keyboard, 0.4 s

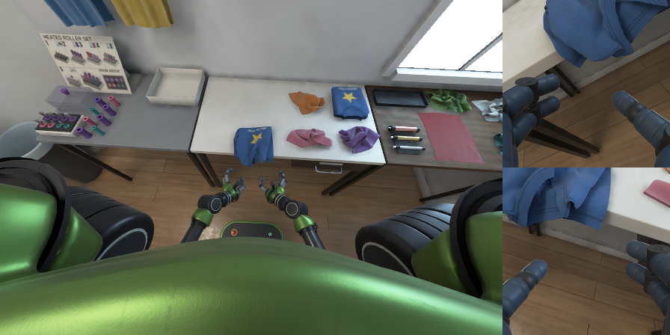R 104 800 304, -4 45 89, 94 -28 19, 75, tips 0 -46 146, 12 45 147, -12 46 147. L -79 803 314, 13 44 89, 80 49 -35, 49, tips 0 34 145, 12 -33 146, -12 -33 147. Base. Head 3 66. Camera 1600, 0 91 41, 100 0 0

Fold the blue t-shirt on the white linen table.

R> d4 f5 i2 q9 l12 L> a4 f5 w2 i3 e7 j9
